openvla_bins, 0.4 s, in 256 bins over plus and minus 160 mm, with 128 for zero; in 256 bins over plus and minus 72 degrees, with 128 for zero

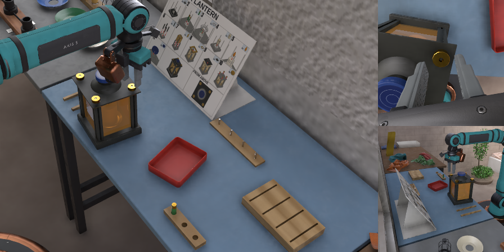R -168 -137 1642, -5 71 70, 80 45 -40, 36. Base. Camera 2105, 4 -71 -70

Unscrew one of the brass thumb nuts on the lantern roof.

128 137 137 128 128 128 85 128 128 128
